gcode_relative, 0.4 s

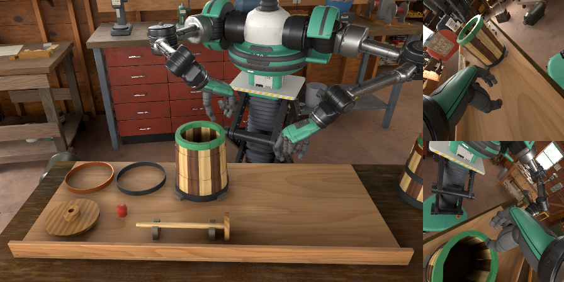R 474 7 1014, -7 7 -100, -79 60 10, 32, tips 15 23 125, 23 71 126, 6 71 126, -10 40 66, -22 39 60. L 419 221 894, 0 -1 -100, -42 91 -1, 40, tips 15 -19 125, 23 -74 125, 7 -74 125, -10 -40 66, -21 -38 59. Base. Camera 1254 362 1440, -77 -38 -52, -44 90 -1

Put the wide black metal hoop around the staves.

T1 G91 G1 X0.0 Y0.3 Z0.0 A0.0 B0.0 C0.0 S32.6
T2 G91 G1 X0.0 Y0.0 Z0.0 A0.0 B0.0 C0.0 S40.9
M100 (base) 11.7 -63.3 5.7
